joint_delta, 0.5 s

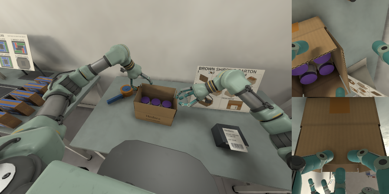R joints 65 37 -56 94 126 -90 -75, 531 -78 177, 0 70 -72, -87 36 35, 27, tips 0 -21 146, 19 11 146, -19 11 146. L joints 76 41 -61 95 107 -97 -84, 607 172 201, 34 -34 -88, 91 33 23, 111, tips 0 64 147, 55 -31 147, -55 -32 147. Torso joints 315. Base. Head 14 45. Camera 105 20 592, 68 17 -71, 25 -97 0

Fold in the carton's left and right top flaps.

R507462485503460518535501t500500500i500500500m499500500 L508464483504477498539501t500499500i500500500m501500500 B500500500
